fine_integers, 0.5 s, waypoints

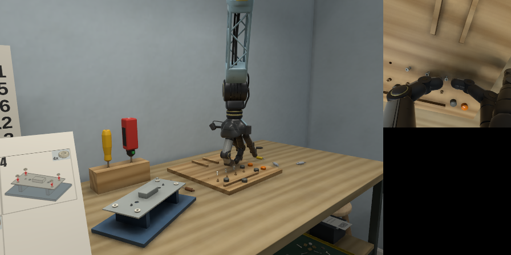R 596 -440 35, 0 0 -100, -17 -98 0, 15, tips 0 -21 158, 30 124 157, 0 18 160, -30 125 157. Camera 296 537 349, 43 -89 -17, -90 -43 -2
59621,-43999,3490,-31280,2738,-18,1531,0,-2052,15771,3034,12433,15724,0,1810,16039,-3034,12469,15680

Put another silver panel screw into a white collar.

59552,-43981,2689,-31280,2739,-44,1424,0,-1946,15774,3034,12391,15747,0,1798,16036,-3034,12445,15704
